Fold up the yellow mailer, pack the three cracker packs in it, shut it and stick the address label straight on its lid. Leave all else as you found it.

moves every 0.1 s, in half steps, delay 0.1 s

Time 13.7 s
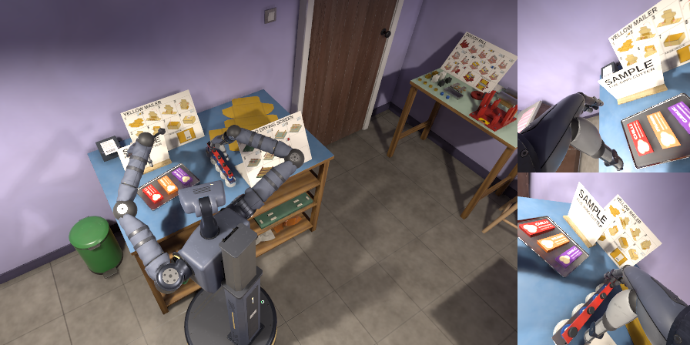C548 R448845597500600500422500563096t515488623i521606624m504606625r487607622l472604602e541812554 L360824566500600500578500437096t515512623i521394624m504394625r487393622l472396602e362810479

hold
R500498500 L500498500
R500492500e500492500 L500492500e500492500
R500484498e500484500 L500484500e500484500
R500478498e500476500 L500478498e498478500
R500472498e500470500 L500472498e498472500
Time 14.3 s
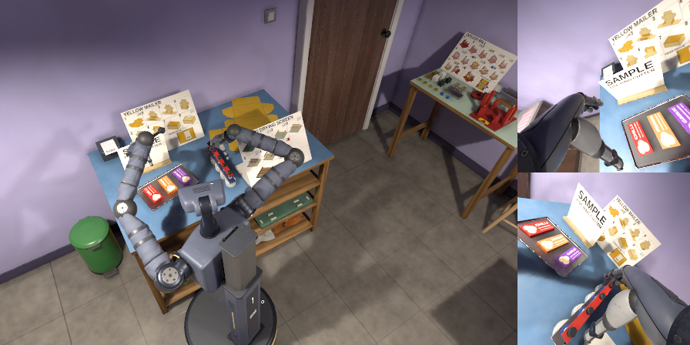C548 R448843597500600500422500563096t515488623i521606624m504606625r487607622l472604602e541809554 L359822566500600500578500437096t515512623i521394624m504394625r487393622l472396602e363807479

R500464500e500464500 L500464500e500462500
R500456500e500460500 L500456500e502458500
R500450500e498458500 L502450498e504456501
R500452500e498458500 L502450498e504456501
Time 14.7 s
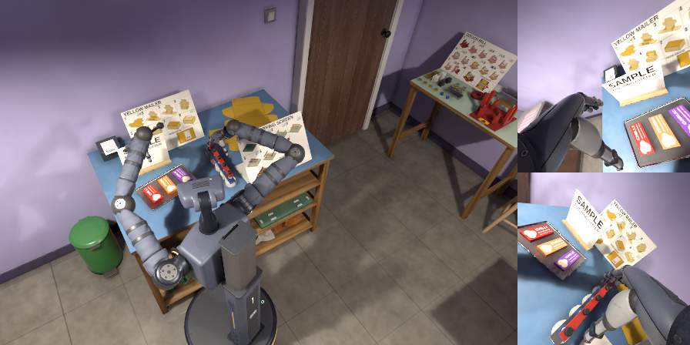C548 R448836597500600500422500563096t515488623i521606624m504606625r487607622l472604602e541803555 L359815566500600500578500437096t515512623i521394624m504394625r487393622l472396602e363801479

R500454500e500458500 L500454500e502456502
R500456500e500458500 L500456500e500456500
R500458500e500458500 L500460500e500458500
R500458500e500460500 L500460500e500460500
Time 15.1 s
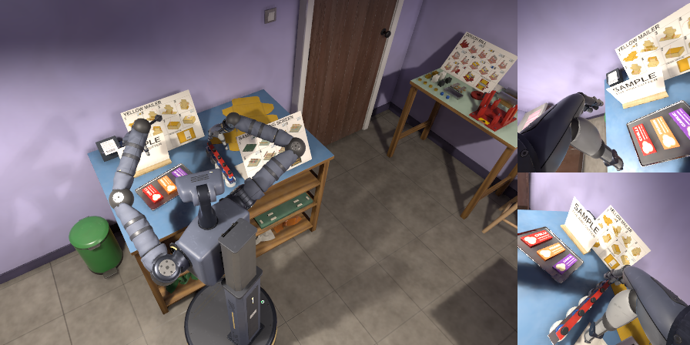C548 R448824597500600500422500563096t515488623i521606624m504606625r487607622l472604602e541791555 L360803566500600500578500437096t515512623i521394624m504394625r487393622l472396602e363789479

R500458498e500458500 L500458500e500460500
R500458498e500458500 L500456500e500458500
R500460500e500458500 L500460498e498458498
R500458500e500458500 L500460498e500458498
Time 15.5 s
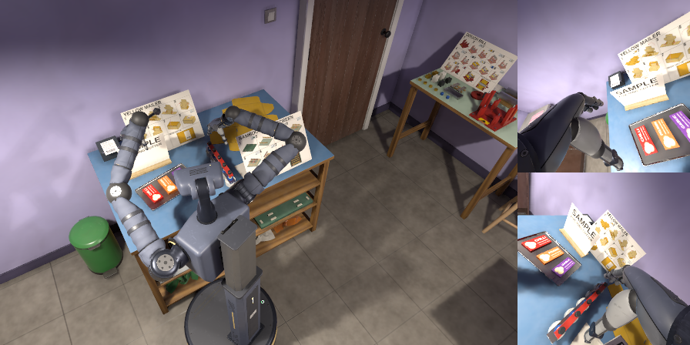C548 R448815597500600500422500563096t515488623i521606624m504606625r487607622l472604602e541782555 L360794566500600500578500437096t515512623i521394624m504394625r487393622l472396602e363780479

R500460500e500460500 L498460500e500460500
R500460500e500460500 L500460500e500460500
R500462500e500460500 L500462500e498462500
R500458500e500458500 L500458500e500460500
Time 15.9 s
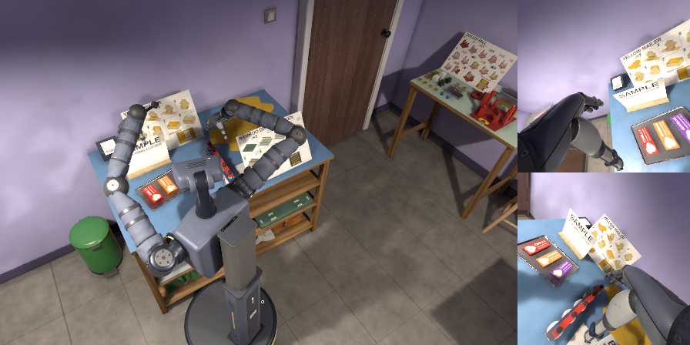C548 R448806597500600500422500563096t515488623i521606624m504606625r487607622l472604602e541773555 L360785566500600500578500437096t515512623i521394624m504394625r487393622l472396602e363771479

R500458498e500458500 L500458498e500458500
R500460498e500460500 L500460498e500460500
R500462500e500462500 L500462498e500462500
R500462500e500462500 L500462500e500462500
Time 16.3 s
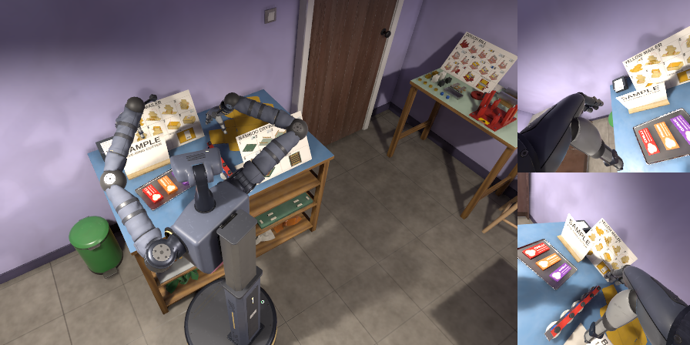C548 R448797597500600500422500563096t515488623i521606624m504606625r487607622l472604602e541764554 L359776566500600500578500437096t515512623i521394624m504394625r487393622l472396602e363762479

R500462500e500462500 L500462500e500460500
R500462500e500462500 L500462500e500462500
R500460498e500462500 L500460500e500462500
R500460498e500460500 L500460500e500462500
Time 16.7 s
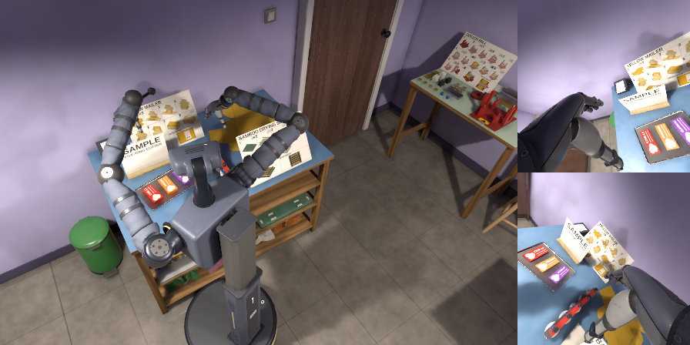C548 R448789597500600500422500563096t515488623i521606624m504606625r487607622l472604602e541756554 L359768566500600500578500437096t515512623i521394624m504394625r487393622l472396602e363754479

R500460500e500460500 L500460498e500460500
R500460500e500460500 L500460498e500460500
R500460500e500460500 L500460500e500460500
R500460498e500460500 L500460500e500460500
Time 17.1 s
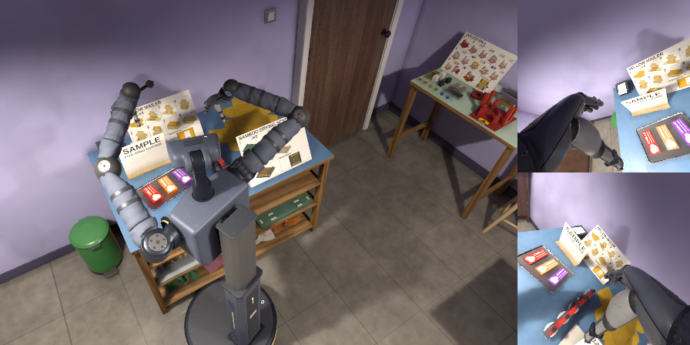C548 R448780597500600500422500563096t515488623i521606624m504606625r487607622l472604602e541747554 L359759566500600500578500437096t515512623i521394624m504394625r487393622l472396602e363745479

R500460498e500462500 L500460500e500460500
R500460500e500462500 L500460500e500460500
R500460500e500460500 L500460500e500460500
R500460500e500460500 L500462498e498462500
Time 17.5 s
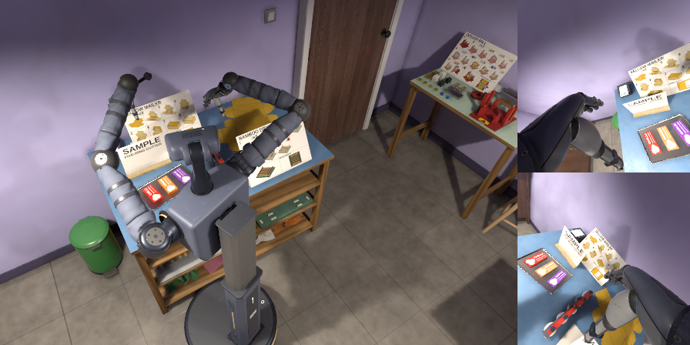C548 R448771597500600500422500563096t515488623i521606624m504606625r487607622l472604602e541738554 L360750566500600500578500437096t515512623i521394624m504394625r487393622l472396602e364736479

R500460500e500460500 L500460498e498462500
R500462500e500460500 L500462498e498460498
R500468498e502462500 L500468500e496462499
R500476498e502468500 L500476500e494470499
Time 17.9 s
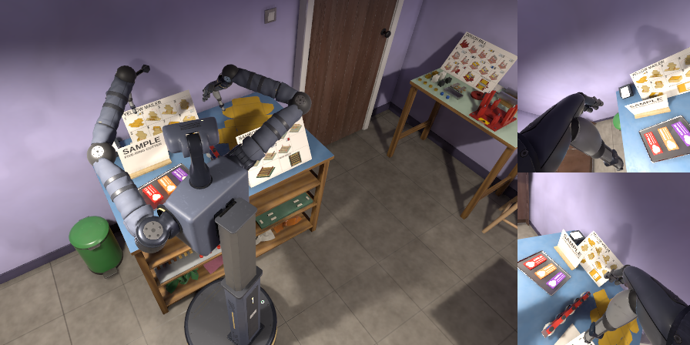C548 R448763597500600500422500563096t515488623i521606624m504606625r487607622l472604602e541729554 L360742566500600500578500437096t515512623i521394624m504394625r487393622l472396602e363728479

R500482500e500478500 L500482500e496480501
R500490500 L500490500
L500496500
hold
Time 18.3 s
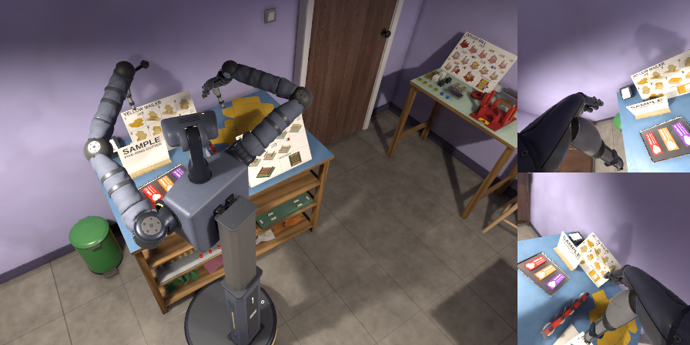C548 R448760597500600500422500563096t515488623i521606624m504606625r487607622l472604602e541727555 L360739566500600500578500437096t515512623i521394624m504394625r487393622l472396602e362725479

hold
hold
R529518523495504495500t500507501i500493501m500492500r500493500l500495503 L488516460e457496460
R557540549490508490500t500512501i500488501m500488500r500488500l500491505 L474536424e419506425
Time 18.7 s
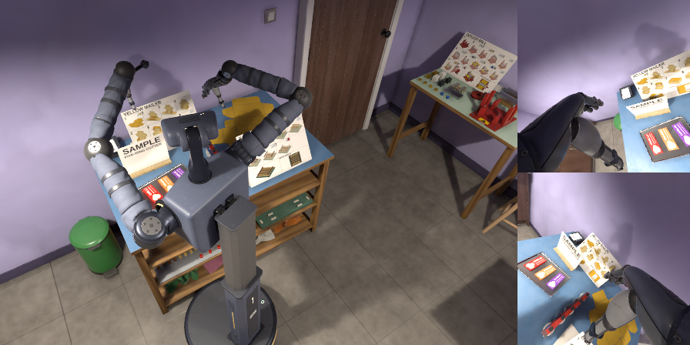C548 R451762599501600498423502564096t515489623i521604625m504605625r488605622l472604603e541727554 L359740563500600500578500437096t515512623i521394624m504394625r487393622l472396602e359725475

R567546558487510488500t500512501i500487501m500488500r500488500 L464544405e413522416
R567546556487510488500t500512500i500489500m500488500r500488500l501490504 L466544405e424532418
R567546558487512488500t500512500i500489500m500488500r500488500l501490503 L468544406e434532420
R570548561489512488500t500513500i500489500m500488500r500488500l501491502 L471544410e444530418
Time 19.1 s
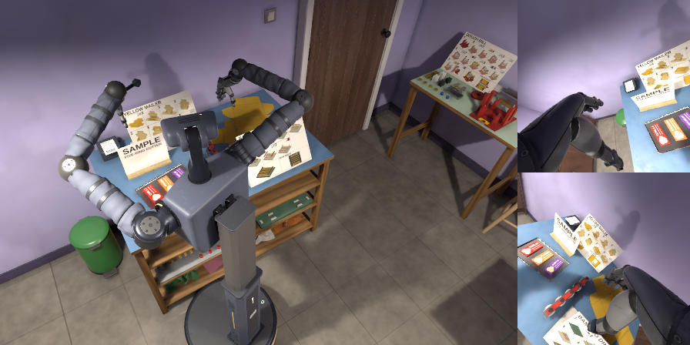C548 R465772611509599488429515569067t515505624i521588626m504588625r488589622l473591609e543730554 L352750543500600501578501437096t515512623i521394624m504394625r487393622l472396602e342731457

R572550561489510488500t500505500i500499500m500499500r500494500 L472544412
R569548559487510488500t501516499i500494500m500497500r500495500l500495500 L469546410
R567546558487510488500t500499500i500499500m500499500 L469544408
R567548558489510488500t501512499i500491499m500494499 L467544409
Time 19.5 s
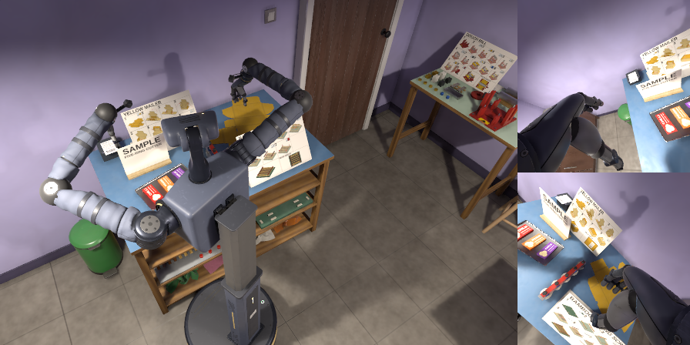C548 R479781623515597479435526572050t515517624i521582626m504584625r488581622l473584609e542732557 L346758526500600501578501437096t515512623i521394624m504394625r487393622l472396602e334736443

R567548558489510488500t499496500i500499500m500496500 L469544408
R569548559489510486500m500498500 L471542410
R569548559489510488500 L472542412e494532399
R567546560489510488500t500497500 L470542412e501532396
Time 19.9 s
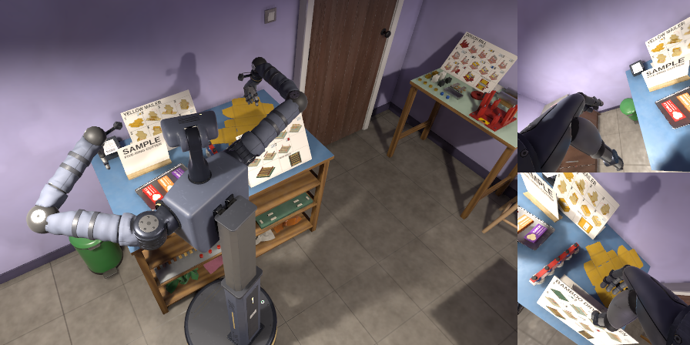C548 R496793637522592467445539574049t515515624i521579626m504579625r488580622l473582609e537740566 L339769504500600501578501437096t515512623i521394624m504394625r487393622l472396602e329747417

R560542553490508490500 L473538420e507530407
R552536546492506489500 L477534429e513524416
R545544540494506491500 L475536430
R532568526495506495500 L474538422
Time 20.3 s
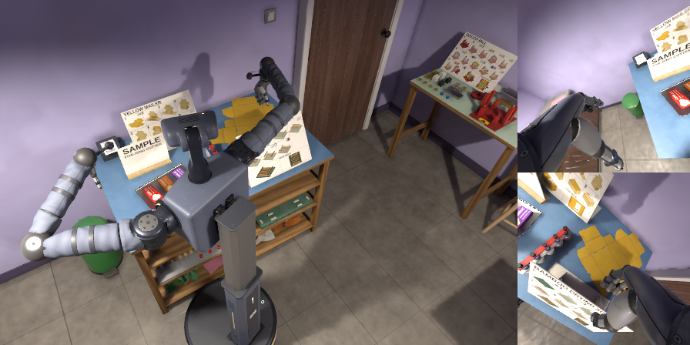C548 R508803647526588459452548573050t515514624i521579626m504579625r488580622l473582609e531754575 L333778487500600500578500437096t515512623i521394624m504394625r487393622l472396602e332753396

R517586513497504496500 L472540414
R505594505 L471542410
R500582500 L469544408
R498544500 L469544408
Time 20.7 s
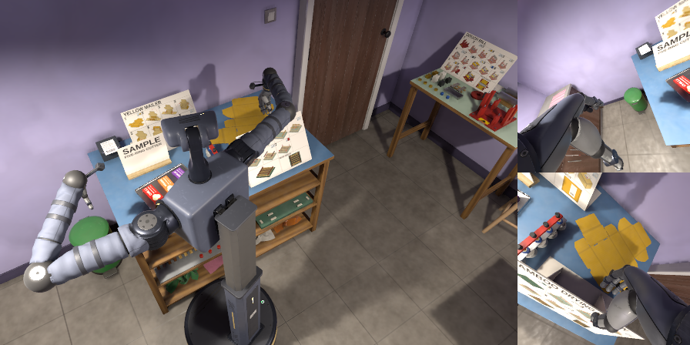C548 R511820649526586457454550573050t515514624i521579626m504579625r488580622l473582609e529761576 L328786470500600500578500437096t515512623i521394624m504394625r487393622l472396602e339758379

L469544410
L469542410
R500498500 L476536425
L488520460
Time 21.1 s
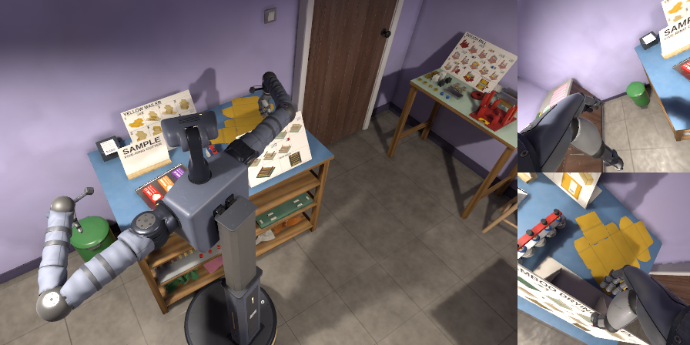C548 R511823649526587458454550574050t515514624i521579626m504579625r488580622l473582609e529762576 L321796449500600500578500437096t515512623i521394624m504394625r487393622l472396602e360759356

hold
L498500502
hold
hold
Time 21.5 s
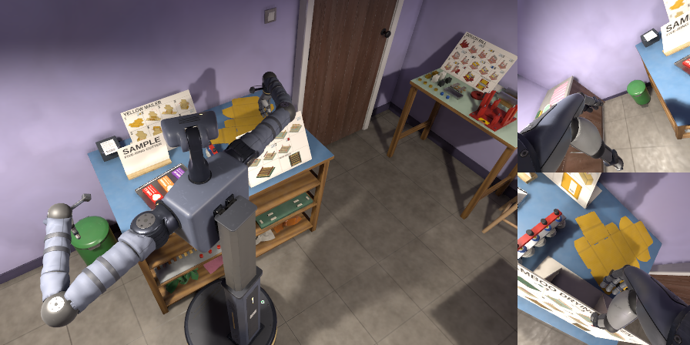C548 R510823649526587458454550574050t515514624i521579626m504579625r488580622l473582609e529761576 L320797448500600500578500437096t515512623i521394624m504394625r487393622l472396602e361759355

hold
R501496496
hold
hold
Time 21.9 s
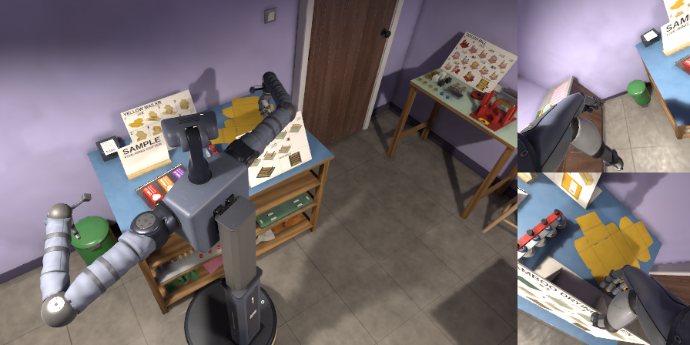C548 R511823648526587458454550574050t515514624i521579626m504579625r488580622l473582609e529760576 L321797448500600500578500437096t515512623i521394624m504394625r487393622l472396602e361759355

hold
R510522482
R521544461
R524548458
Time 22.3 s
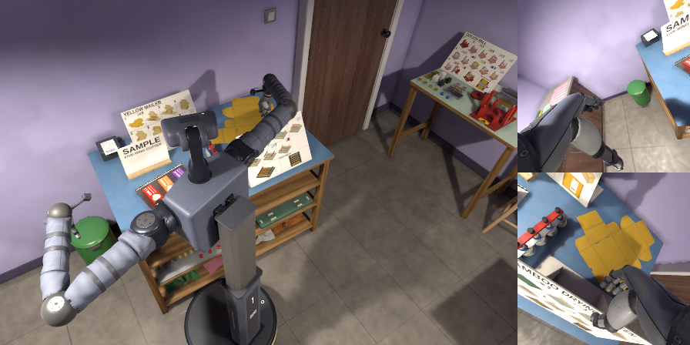C548 R512826646527587458454550573050t515514624i521579626m504580625r488580622l473582609e530757575 L320797448500600500578500437096t515512623i521394624m504394625r487393622l472396602e361759355

R518544470
R514542479
R513540483
R508524490
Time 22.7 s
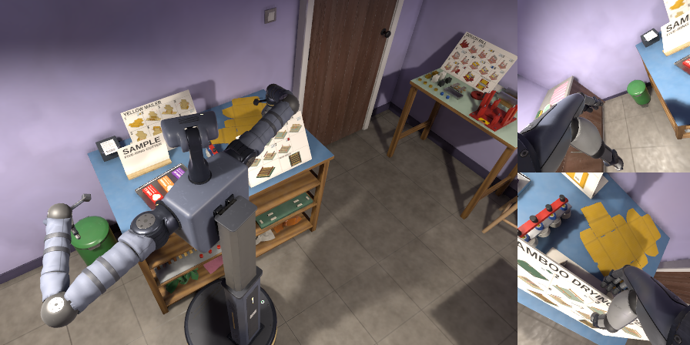C548 R516836639527587458454550574050t515514624i521579626m504580625r488580622l473582609e531749573 L321797448500600500578500437096t515512623i521394624m504394625r487393622l472396602e361759355

R503508495
hold
hold
hold
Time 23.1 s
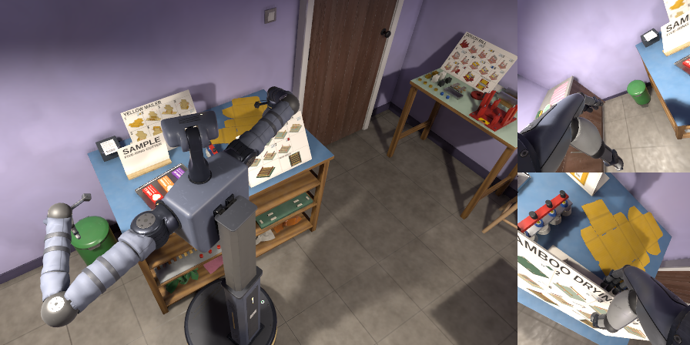C548 R516838639526587458454550574050t515514624i521579626m504580625r488580622l473582609e531749573 L321797448500600500578500437096t515512623i521394624m504394625r487393622l472396602e361759355

hold
R498502502
hold
hold
hold
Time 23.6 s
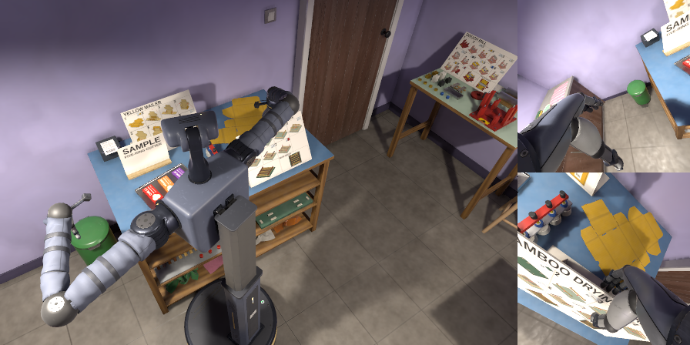C548 R516838639526587458454550574050t515514624i521579626m504580625r488580622l473582609e531749573 L321797448500600500578500437096t515512623i521394624m504394625r487393622l472396602e361759355

Rt500505500i500495500m500495500r500495500l500495500
hold
Rt500505500i500494500m500495500r500495500l500495500
Rt500504500i500494500m500495500r500495500l500495500
Rt500504500i500494500m500495500r500495500l500495500
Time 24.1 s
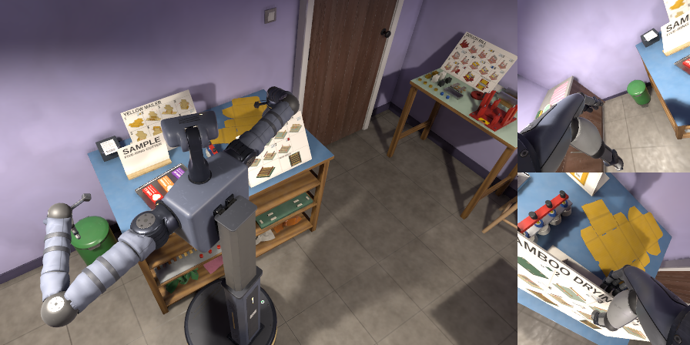C548 R516838639526587458454550574040t515519624i521574626m504574625r488575622l473577609e531749573 L321797448500600500578500437096t515512623i521394624m504394625r487393622l472396602e361759355

Ri500494500m500495500r500495500l500495500
Rt500504500i500494500m500495500r500495500l500495500
Rt500504500i500494500m500495500r500495500l500495500
Rt500504500i500494500m500495500r500495500l500495500
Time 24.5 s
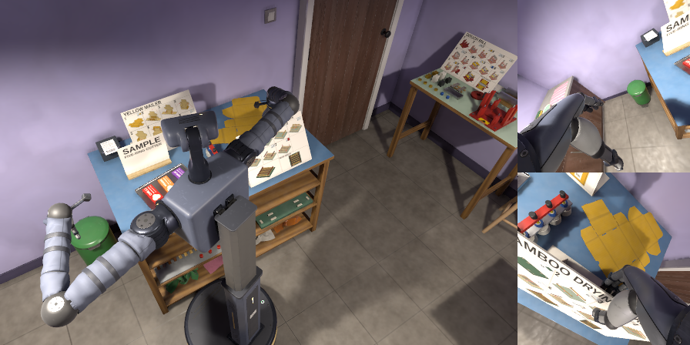C548 R516838639526587458454550574030t515522624i521567626m504569625r488569622l473571609e531749573 L321797448500600500578500437096t515512623i521394624m504394625r487393622l472396602e361759355

Rt500504500i500494500m500495500r500495500l500495500
Rt500504500i500494500m500495500r500495500l500495500
Rt500504500i500493500m500495500r500495500l500495500
Rt500504500i500493500m500495500r500495500l500495500
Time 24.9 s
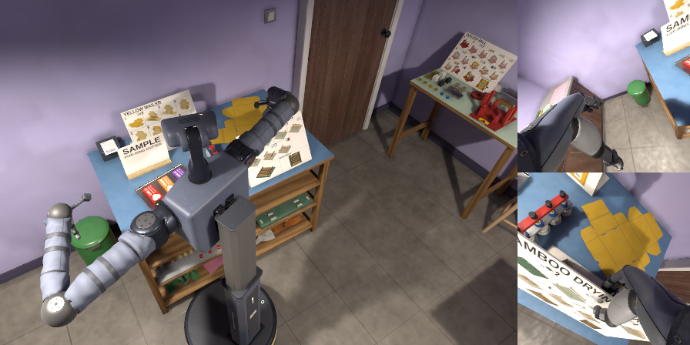C548 R516838639526587458454550574017t515528624i521559626m504562625r488562622l472564609e531749573 L321797448500600500578500437096t515512623i521394624m504394625r487393622l472396602e361759355

Rt500505500i500493499m500495500r500495500l500495500
Rt500505500i500495499m500495500r500495500l500495500
Rt500505500m500495500r500494500l500495500
Rt500505500i500499500m500495500r500494500l500495500
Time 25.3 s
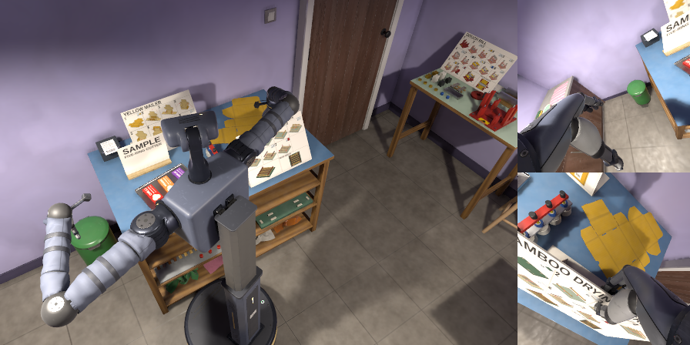C548 R516838639526587458454550574007t515532624i521552625m504556625r488557622l472559609e531749573 L321797448500600500578500437096t515512623i521394624m504394625r487393622l472396602e361759355

Rt500505500m500495500l500496500
Rm500497500
Rt501512496i499493497m500498498r500495499l500495500
Rt502524489i499486494m500495496r501496498
